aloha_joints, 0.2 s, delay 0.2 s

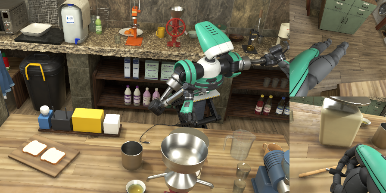R joints 13 44 19 143 29 -109 73, 427 -351 128, 36 20 -91, 59 -80 6, 0, tips 18 35 106, 19 56 108, 6 44 64, -9 41 57, -21 40 52. L joints 109 75 -60 120 75 -94 132, 501 287 334, 63 -51 -59, -38 -86 34, 48, tips 69 -87 87, 34 -144 97, 5 -157 98, -23 -148 94, -49 -123 83. Torso joints 233. Base. Camera 1586 -1232 1209, -76 36 -54, 41 91 3
[1.908, 1.306, -1.052, 2.091, 1.302, -1.643, 2.304, 0.50, 0.069, -0.087, 0.087, 0.034, -0.144, 0.097, 0.005, -0.157, 0.098, -0.023, -0.148, 0.094, -0.049, -0.123, 0.083, 0.223, 0.765, 0.339, 2.495, 0.509, -1.908, 1.281, 0.00, 0.018, 0.035, 0.106, 0.019, 0.056, 0.108, 0.006, 0.044, 0.064, -0.009, 0.041, 0.057, -0.021, 0.040, 0.052, 0.233, 0.000, 0.000, 0.000]

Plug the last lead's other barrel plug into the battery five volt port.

[1.906, 1.307, -1.053, 2.092, 1.301, -1.642, 2.304, 0.50, 0.069, -0.087, 0.087, 0.034, -0.146, 0.093, 0.005, -0.157, 0.098, -0.023, -0.148, 0.094, -0.049, -0.124, 0.082, 0.001, 0.975, 0.679, 2.461, 0.613, -1.924, 1.353, 0.01, 0.019, 0.046, 0.101, 0.021, 0.046, 0.102, 0.006, 0.045, 0.061, -0.010, 0.042, 0.055, -0.021, 0.041, 0.051, 0.233, 0.000, 0.000, 0.000]
